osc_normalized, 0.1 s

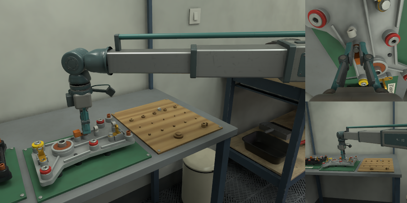R 718 -585 73, 0 0 -100, 21 98 0, 12. Base. Camera 916 139 464, -50 -78 -38, -84 55 -1

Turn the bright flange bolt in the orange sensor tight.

[0.002, 0.005, 0.000, -0.003, -0.001, -0.151, 0.83, 0.000, 0.000, 0.000]
